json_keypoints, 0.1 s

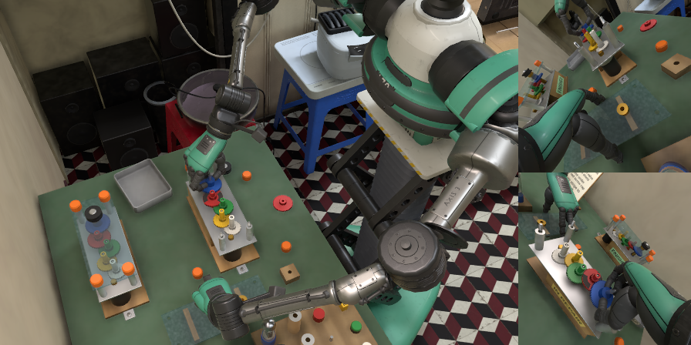R 462 -124 104, 0 1 -100, 93 36 1, 10, tips 17 28 106, 18 62 106, 6 44 72, -10 40 64, -21 39 58. L 539 149 20, -1 0 -100, -1 100 0, 96, tips 15 12 123, 24 -105 124, 6 -106 125, -10 -40 66, -21 -39 60. Base. Camera 664 627 1085, -26 -58 -77, -91 41 0
{"right": {"points": [461.3, -124.5, 224.4, 447.7, -129.1, 104.3, 475.6, -118.3, 104.5], "thumb": [17.1, 27.8, 105.5], "index": [18.1, 61.8, 106.5], "middle": [6.3, 43.6, 71.9], "ring": [-9.8, 39.9, 64.1], "little": [-21.1, 39.0, 57.7]}, "left": {"points": [539.8, 149.4, 140.1, 538.5, 207.1, 19.9, 539.4, 91.1, 20.2], "thumb": [14.8, 12.0, 123.1], "index": [24.0, -105.5, 124.4], "middle": [6.4, -105.9, 125.0], "ring": [-10.0, -40.4, 66.0], "little": [-21.0, -39.1, 59.5]}, "base": [0.0, 0.0, 0.000]}

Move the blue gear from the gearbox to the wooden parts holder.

{"right": {"points": [461.3, -124.4, 225.1, 448.0, -128.9, 105.0, 475.5, -118.3, 105.2], "thumb": [17.1, 29.0, 106.4], "index": [18.0, 61.5, 107.8], "middle": [6.3, 43.6, 74.4], "ring": [-9.8, 40.4, 65.8], "little": [-21.0, 39.0, 59.8]}, "left": {"points": [539.7, 149.4, 140.2, 538.4, 207.1, 20.0, 539.2, 91.1, 20.3], "thumb": [14.9, 11.9, 123.1], "index": [23.9, -105.3, 124.3], "middle": [6.4, -105.9, 124.9], "ring": [-10.2, -40.1, 65.6], "little": [-20.7, -39.1, 59.6]}}
